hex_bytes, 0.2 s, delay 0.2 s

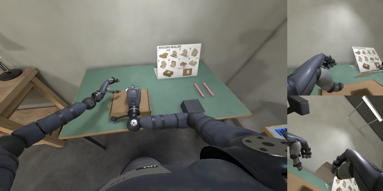R -74 451 402, -5 45 89, -3 -89 45, 0, tips 15 42 124, 21 53 125, 4 53 125, -12 49 121, -28 49 110. L -182 494 482, 70 53 48, 15 54 -82, 60, tips 15 -9 125, 21 -84 125, 4 -85 125, -12 -85 122, -27 -84 111. Base. Head -13 51. Camera 1478, 0 78 62, 100 0 0

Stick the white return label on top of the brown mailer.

800800800800800800FFF8008008008008008008008008008008008008008008008008008008008008005E3800800800800800800800800800800800800800800800800800800800800
